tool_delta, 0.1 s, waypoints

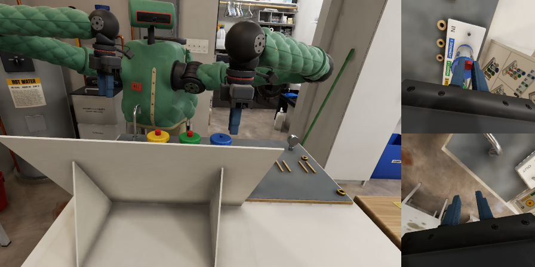R -311 203 710, -7 99 -10, 83 0 -56, 30. L 100 221 511, 0 100 0, 3 0 -100, 15. Base. Camera 1314, 3 43 90, 100 -6 0

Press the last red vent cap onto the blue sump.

R501500500500500501500 L472495497501500500485 B500500500
